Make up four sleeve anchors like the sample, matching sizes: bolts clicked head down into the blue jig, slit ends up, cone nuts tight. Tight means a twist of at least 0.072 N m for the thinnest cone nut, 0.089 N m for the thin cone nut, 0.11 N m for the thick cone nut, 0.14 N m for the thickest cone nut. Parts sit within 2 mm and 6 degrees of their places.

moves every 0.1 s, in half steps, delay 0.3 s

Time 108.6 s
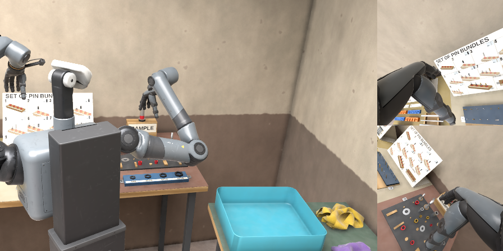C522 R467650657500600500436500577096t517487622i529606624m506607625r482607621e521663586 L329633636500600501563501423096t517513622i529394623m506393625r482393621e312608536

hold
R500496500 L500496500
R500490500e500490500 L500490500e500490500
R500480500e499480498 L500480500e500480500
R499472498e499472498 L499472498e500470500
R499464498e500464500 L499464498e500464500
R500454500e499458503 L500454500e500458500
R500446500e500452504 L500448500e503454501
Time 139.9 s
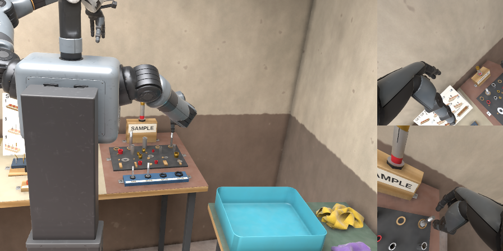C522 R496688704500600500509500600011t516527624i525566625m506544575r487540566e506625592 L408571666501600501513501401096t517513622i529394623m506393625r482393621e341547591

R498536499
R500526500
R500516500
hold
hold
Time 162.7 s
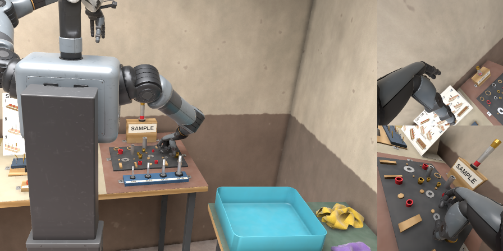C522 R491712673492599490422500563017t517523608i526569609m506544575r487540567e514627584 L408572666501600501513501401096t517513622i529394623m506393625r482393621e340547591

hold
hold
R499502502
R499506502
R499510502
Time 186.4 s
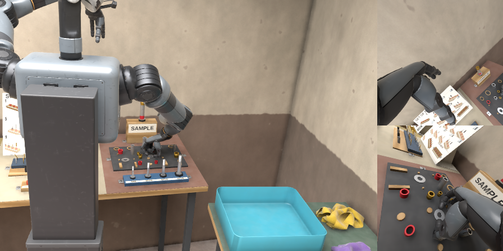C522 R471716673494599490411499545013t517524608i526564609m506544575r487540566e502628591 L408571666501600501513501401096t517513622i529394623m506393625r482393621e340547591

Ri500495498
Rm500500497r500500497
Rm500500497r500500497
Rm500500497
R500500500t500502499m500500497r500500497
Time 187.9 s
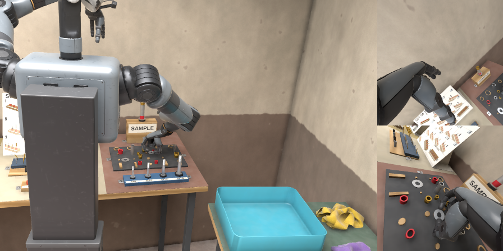C522 R472708671494599490414500552013t518525608i526565610m506544566r487542558e511627586 L408571666501600501513501401096t517513622i529394623m506393625r482393621e340547591

R515476463500538503500
R516478462500538500500
R517480460500538500500
R515482459500538500500
R516484457499538502500
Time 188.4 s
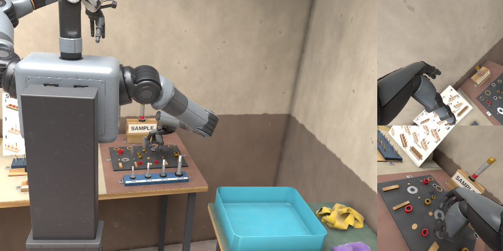C522 R476700662491599493437500578012t518525608i525564610m506544566r487542558e527624569 L408571666501600501513501401096t517513622i529394623m506393625r482393621e340547591

R518486459499538502500
R518488459500538500500
R518490459500538500500
R518492459498538499500
R519492457498540499500
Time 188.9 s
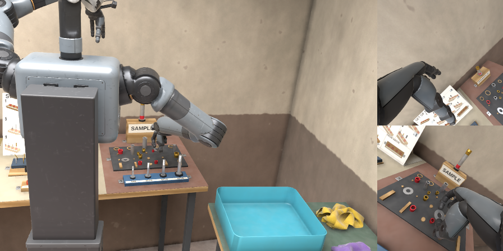C522 R480695651488599496469500595012t518525608i525564610m506544566r487542558e532626551 L408571666501600501513501401096t517513622i529394623m506393625r482393621e340547591

R519492457498540499500
R519494457498538499500
R519494457500538500500
R518494456501538498500
R518496456498538499500e473514453
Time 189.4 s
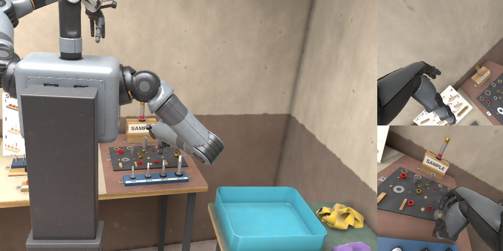C522 R485692640487599501505500600012t517525608i525564610m506544566r487542558e528633534 L408571666501600501513501401096t517513622i529394623m506393625r482393621e340547591

R518498456498538499500
R515498459498538499500
R515498463498538499500
R511500471498534499500
R507502480498528499500
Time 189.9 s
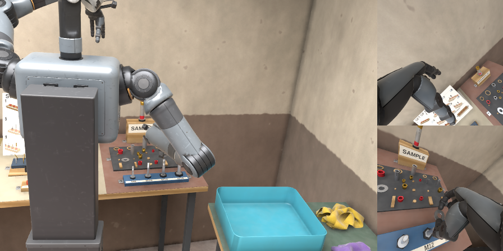C522 R490690628488599505540500592012t517525608i525564610m506544566r487542558e521637519 L408571666501600501513501401096t517513622i529394623m506393625r482393621e340547591

R503502490500518500500
R501502496
Rt499503498i500495498
hold
hold
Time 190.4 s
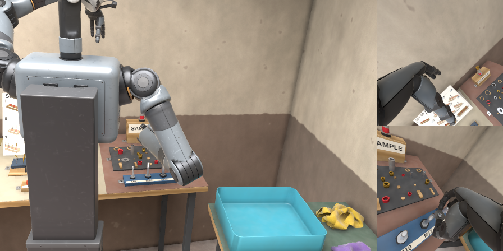C522 R493690621490599508564500577012t517525608i525564610m506544566r487542558e512641513 L408571666501600501513501401096t517513622i529394623m506393625r482393621e340547591

R492504507
R485510514500500497500
R487512510
R495510504501500498500
R498512499
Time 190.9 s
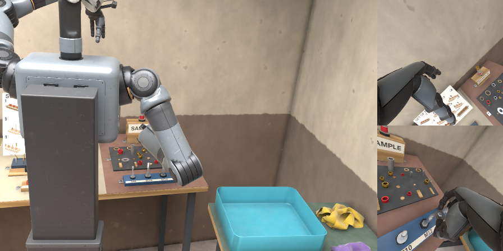C522 R492690622491599508564500577012t516526608i526564610m506544566r487542558e512642513 L408571666501600501513501401096t517513622i529394623m506393625r482393621e340547591

R501512498
R500508500
hold
hold
hold
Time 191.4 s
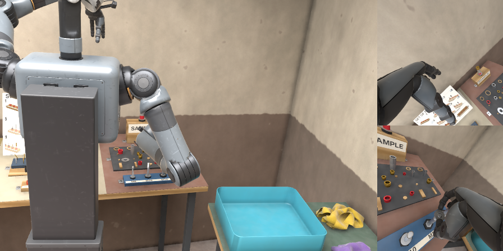C522 R491694623492599508564499577012t516526608i526564610m506544566r487542558e510643515 L408571666501600501513501401096t517513622i529394623m506393625r482393621e340547591

R501516498507500510500e506492485
R502534497516500519500
R504540495517500520500
R502540497515500516500
R503540500510500513500
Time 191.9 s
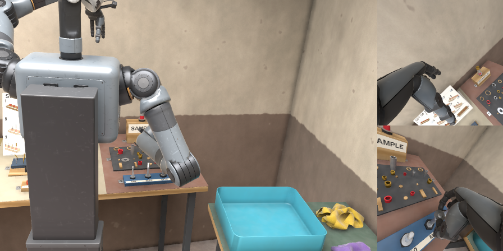C522 R491696623489599510564499577012t516526608i526564610m506544566r487542558e511643514 L408572666501600501513501401096t517513622i529394623m506393625r482393621e340547591

R501540498508500509500
R500540500
R500536500502500501500
R500524500t501501499
R500512500t501500499i500496498m500500501r500500501
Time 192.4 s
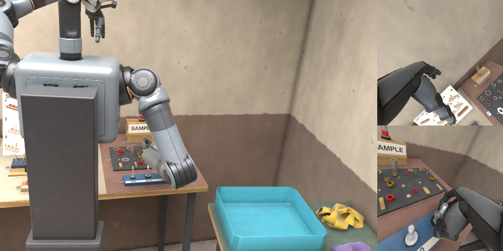C522 R491706623476595522564499577012t516526608i526564610m506544566r487542558e508642508 L408571666501600501513501401096t517513622i529394623m506393625r482393621e340547591

Rm500500502r500499502
hold
Rm500500502
hold
Ri500497499
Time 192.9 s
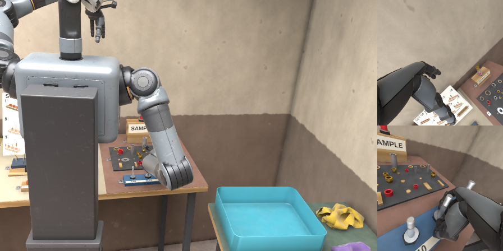C522 R491712623475594522564499577012t517525608i525564610m506544566r487542559e505644509 L408571666501600501513501401096t517513622i529394623m506393625r482393621e340547591

R498502499i500499500m500500499
Rt500499500i500501500
Rt500498500i500502500
R500500500t500497501i500502500
R502498501t500497500i500503500
R503494500500498500500t500492501i501509499m500500504r500499503
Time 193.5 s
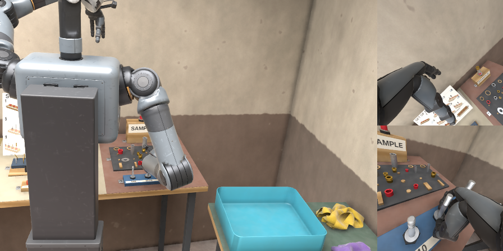C522 R491712623475594522564499577013t517525607i526565610m506544567r487541560e505644508 L408571666501600501513501401096t517513622i529394623m506393625r482393621e340547591

R505486496498494499500t500490503i501512500m500500505r500499505
R508476493500488497500t500493501m500500506r500499505e536478499
R512454491499482494500m500500504e552464496
R509432492498480493500r500500502e562454496
R494416501496478495500
R475412514498478496500m500500501
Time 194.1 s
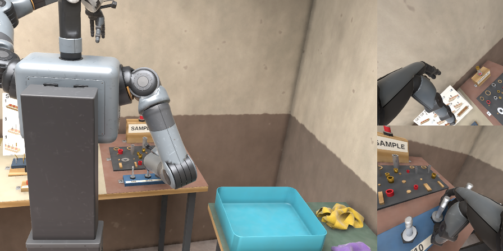C522 R492709623475595521561499580030t517514610i527577610m506544572r487540565e509641508 L408571666501600501513501401096t517513622i529394623m506393625r482393621e340547591

R452426532498478496500
R432448549498478493500
R420472558498478493500e509524592
R418492561496478495500
R418506561496478495500
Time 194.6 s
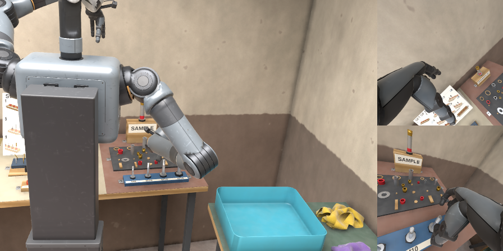C522 R487689624476596514543497590031t517514609i527578610m506544575r487540566e523632513 L408571666501600501513501401096t517513622i529394623m506393625r482393621e340547591

R418516561499476494500
R417528558499476494500
R421538556499478494500
R426550553498478496500
R432558549498478496500
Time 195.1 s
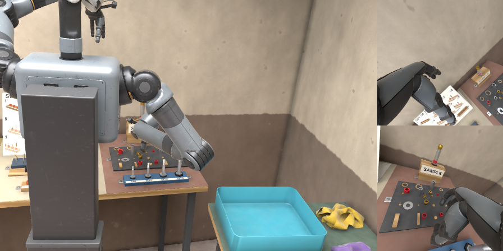C522 R465687641480598507523498597031t517514609i527578610m506544575r487540566e521640538 L408571666500600501513501401096t517513622i529394623m506393625r482393621e340547591

R445568541499478494500
R457574531499478494500
R474566518498480496500e478500533
R487552508500484497500e489498522
R497530500
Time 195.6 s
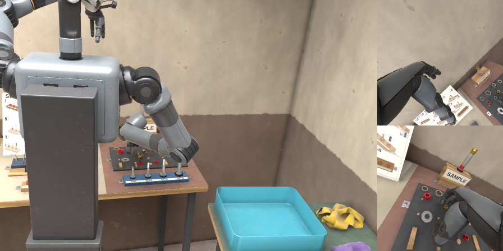C522 R446702654486599501501499600031t517514609i527578610m506544575r487540566e508646558 L408571666501600501513501401096t517513622i529394623m506393625r482393621e340547591

hold
hold
hold
hold
R500506500
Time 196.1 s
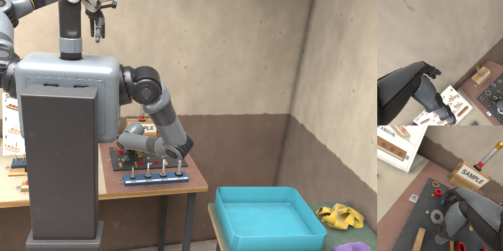C522 R443713657488599499490500600031t517514609i527578610m506544575r487540566e505646563 L408571666501600501513501401096t517513622i529394623m506393625r482393621e340547591

R500510500
R500510500
R500510500
R500512500
R500510500
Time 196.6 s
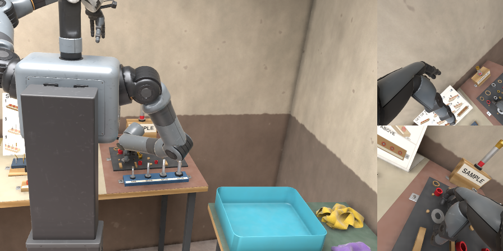C522 R443714657488599499490500600031t517514609i527578610m506544575r487540566e504646563 L408571666501600501513501401096t517513622i529394623m506393625r482393621e340547591

R500500500
Rt501500500
hold
hold
hold
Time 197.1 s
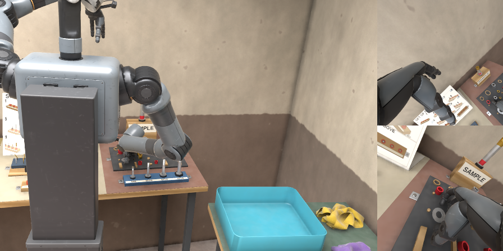C522 R443716657488599499490500600031t517514609i527578610m506544575r487540566e503646563 L408571666501600501513501401096t517513622i529394623m506393625r482393621e340547591

hold
Rt500502499i500499499
Rt500505499i500495499
Rt500505499
Rt500505500i500495500
R498500499t500504500i500495500
Ri500495500
Rt500502500i500495500
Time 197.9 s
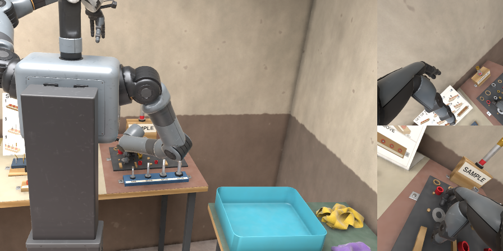C522 R443716657488599499490500600025t518518607i527575609m506544575r487540566e503646563 L408571666501600501513501401096t517513622i529394623m506393625r482393621e340547591

Rt500502500i500495500
Ri500498500
R500502500t500501499i500498499m500500499
Rt500502499i500497498m500500497r500500497
hold
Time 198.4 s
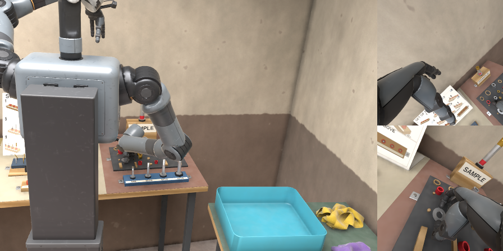C522 R443716657488599499490500600018t518521608i526568609m506544575r487540566e503646563 L408571666501600501513501401096t517513622i529394623m506393625r482393621e340547591

Rt500504499i500495498m500500497r500500497
R500502500m500500497r500500497
Rm500500497r500500497
hold
Rm500500497r500500497
hold
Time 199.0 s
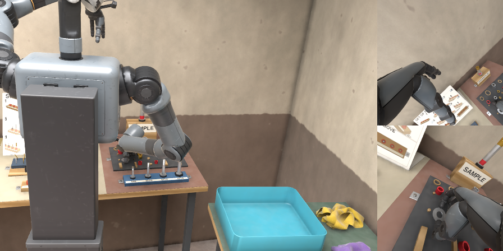C522 R443716657488599499490500600018t518522608i526569609m506544571r487540563e503646563 L408571666501600501513501401096t517513622i529394623m506393625r482393621e340547591

hold
R500494500m500501498r500501499
R503484500500498500500
R510464497500496500500
R524446491500494500500
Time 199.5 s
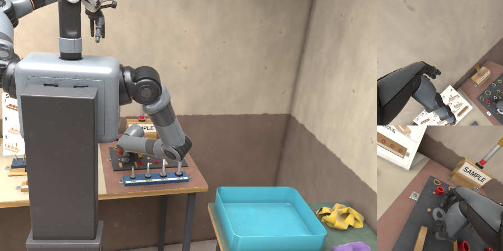C522 R443716657488599499490500600018t518522608i526569609m506544567r487540559e503646563 L408571666501600501513501401096t517513622i529394623m506393625r482393621e340547591

R551436481500492500500
R574438470500490500500
R587444467500490500500
R593454465499488502500
R597462463497488500500e583420465
